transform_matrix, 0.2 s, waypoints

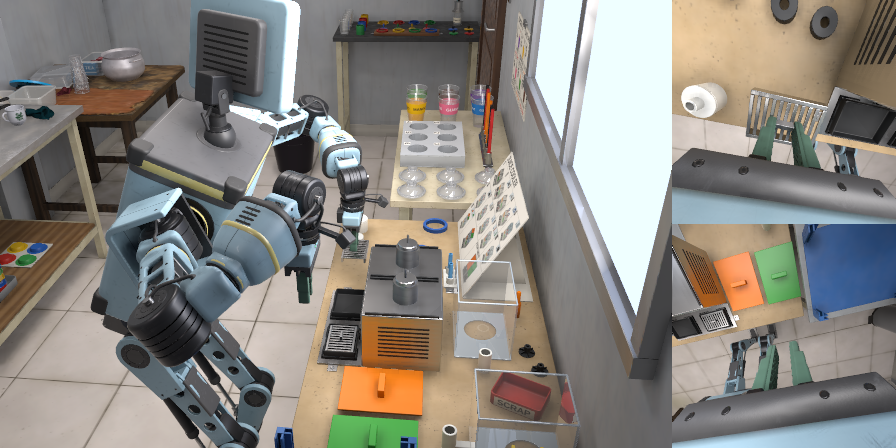R 333 -321 383, 0 0 -100, 0 -100 0, 17. L 353 302 107, 0 1 -100, -1 -100 -1, 23. Base. Camera 545 -1314 1109, -13 86 -50, 99 13 -3
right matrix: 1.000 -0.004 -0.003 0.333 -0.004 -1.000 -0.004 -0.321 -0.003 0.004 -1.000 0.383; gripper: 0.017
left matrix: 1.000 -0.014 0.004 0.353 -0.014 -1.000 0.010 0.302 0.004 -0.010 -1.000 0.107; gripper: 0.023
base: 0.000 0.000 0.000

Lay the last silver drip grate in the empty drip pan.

right matrix: 1.000 -0.004 -0.003 0.333 -0.004 -1.000 -0.003 -0.321 -0.003 0.003 -1.000 0.383
left matrix: 1.000 -0.014 0.004 0.349 -0.014 -1.000 0.007 0.251 0.004 -0.007 -1.000 0.105; gripper: 0.000
